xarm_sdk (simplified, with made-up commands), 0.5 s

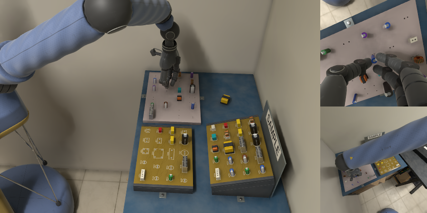R 662 -531 51, 3 2 -100, 97 24 3, 3, tips 0 -14 176, 15 14 179, -15 9 177. Base. Camera -195 -1270 928, 55 50 -67, 68 -73 0
arm.set_servo_cartesian([661.6, -531.2, 51.0, 178.3, -0.9, 104.1])
arm.set_gripper_position(19)
arm.move_thumb(0.0, -14.5, 176.4)
arm.move_index(15.2, 13.8, 178.6)
arm.move_middle(-15.2, 9.1, 177.1)
base.move(0.0, 0.0, 0.0)

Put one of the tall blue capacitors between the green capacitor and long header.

arm.set_servo_cartesian([646.9, -541.6, 75.1, 178.4, -0.5, 113.5])
arm.set_gripper_position(0)
arm.move_thumb(0.0, -12.2, 175.7)
arm.move_index(15.2, 10.8, 177.5)
